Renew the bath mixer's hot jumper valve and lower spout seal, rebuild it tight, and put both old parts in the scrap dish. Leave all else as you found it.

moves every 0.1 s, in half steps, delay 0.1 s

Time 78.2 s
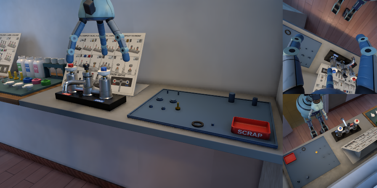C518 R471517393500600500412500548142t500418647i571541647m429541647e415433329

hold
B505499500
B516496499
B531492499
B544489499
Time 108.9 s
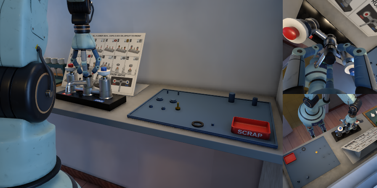C518 R443542457500600500589500455046t500469646i527516646m473515646e445439379

R500500500500602500500
R500500500500594500500
R500500500500560500500
hold
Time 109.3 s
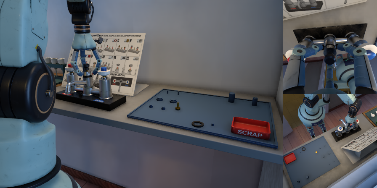C518 R443542457500600500534500406046t500469646i527516646m473515646e445439379

hold
hold
Rt500505500i497498500m504498500
hold
Rt500505500m504498500
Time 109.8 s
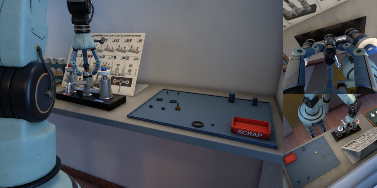C518 R443542457500600500526500403045t500470646i527515646m473515646e445439379

Rt500505500i497498500m504498500
Rt500505500i497498500m504498500
Rt500500501i497498500m504498500
Rt500499500i497498501m504498500
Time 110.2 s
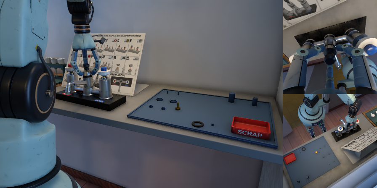C518 R443542457500600500526500403034t500476647i523513646m479512647e445439379

Rt500502499i500501500m501499500
Rt500511496i490495496m510494495
Rt500519492i481489490m520489489
Rt500524489i474485485m526485484
Rt500522489
R500498500500478500500t500516493i482490491m518489490
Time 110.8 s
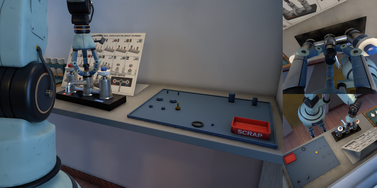C518 R443542457500600500526500403029t500478646i521512646m481512646e445439379

R500498500500436500500t500515493i483490491m517489491
R500498500500406500500i484489491
R500498500500398500500t500516493i483488491m519489490
R500498500500396500500t500518491i481486488m522488487
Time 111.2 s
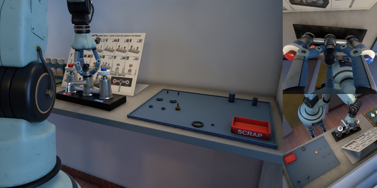C518 R443542457500600500570500429029t500478646i520512646m480511646e445439379

R500500500500396500500t500520490i478485486m525487485
R500500500500396500500t500521489i477484485m526486484
R500498500500396500500
R500498500500396500500t500521490
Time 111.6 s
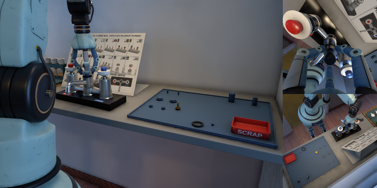C518 R443542457500600500599500490029t500478646i520512646m480511646e445439379

R500498500500396500500
R500498500500396500500
R500498500500396500500
R500498500500396500500
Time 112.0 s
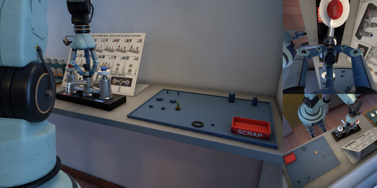C518 R443542457500600500577500563029t500478646i519512646m480511646e445439379

R500498500500398500500
R499498502500398500500
R499498502500396500500
R498498499500396500500
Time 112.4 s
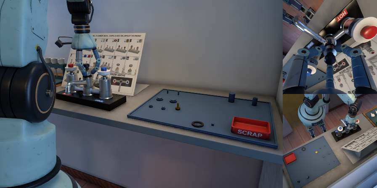C518 R443542457500600500510500599029t500478646i519512645m480511646e445439379

R498498499500396500500i478483486m526487485
R498498499499396502500
R498498499499396502500
R498498499500396500500
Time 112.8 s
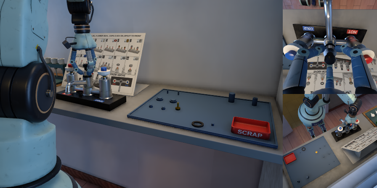C518 R443542457500600500437500577029t500478646i519512645m480511646e445439379

R498498499500396500500
R498498499500396500500
R498500499500396500500
R498498499500420500500
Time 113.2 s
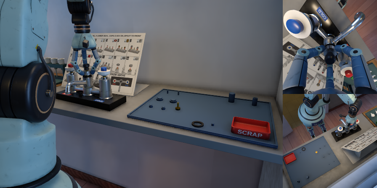C518 R443542457500600500400500510029t500478646i520511645m481511646e445439379

R498496499500462500500
hold
hold
Rt500519491i480486488m523487487
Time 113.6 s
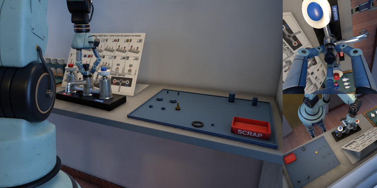C518 R443542457500600500404500473029t500478646i520511646m481511646e445439379

Rt500521490i477485486m525486485
hold
Rt500511495i488492494m513493493
Rt500499500i500499500m501500500
R500498500t500498500i502501500m498501500
Rt500496500i503502500m497502500
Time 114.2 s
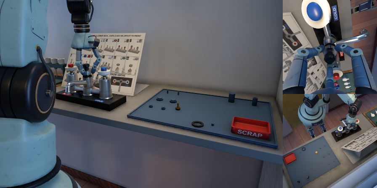C518 R443542457500600500404500473032t500476647i521511646m480511646e445439379

Rt500492500i507505500m493505500
Rt500492500i507505500m492505500
Rt500495500i504503501m494503501
Rm497501500
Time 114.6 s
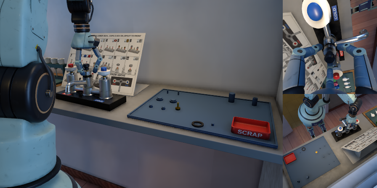C518 R443541457500600500404500473047t500468647i528516646m473516646e445439379

R500500500500520500500
R500500500500554500500
R500500500500578500500
R500500500500588500500
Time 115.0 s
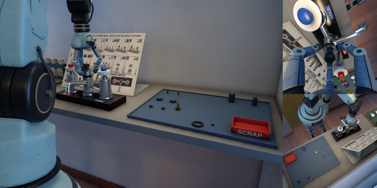C518 R443541457500600500400500500049t500468647i528516647m472516646e445439379

R500500500500586500500
R500500500500586500500
R500500500500588500500
R500500500500586500500
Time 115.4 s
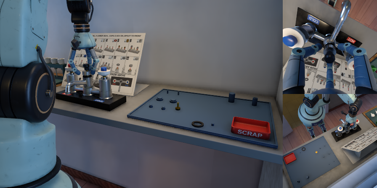C518 R443541457500600500421500562049t500468647i528516647m472516646e445439379

R500506500500566500500
R500518500500532500500
R500528500
R500532500
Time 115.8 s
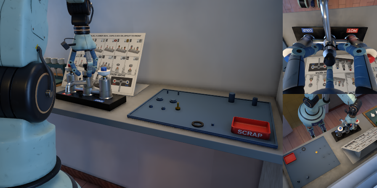C518 R443544457500600500451500587049t500468647i528516647m472516646e445439380

R501528498
R501518498
R500510500
hold
